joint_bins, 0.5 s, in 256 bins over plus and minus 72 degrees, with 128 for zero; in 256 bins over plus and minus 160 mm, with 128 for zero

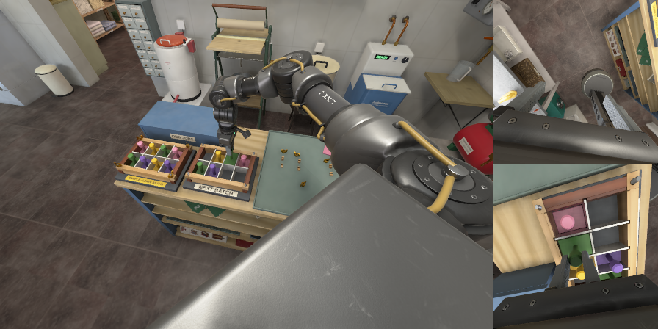R joints 85 29 -111 68 -66 4 90, 602 -311 983, 0 0 -100, -65 76 0, 24. L joints -15 134 20 108 -74 39 127, 414 481 1359, 0 0 -100, 0 -100 0, 110. Torso joints 919. Base. Head -36 53. Camera 110 -43 1607, 49 -36 -80, -59 -81 0

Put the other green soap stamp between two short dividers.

123 126 127 123 132 127 125 41 128 128 128 128 128 128 128 255 128 128 128 128 128 128
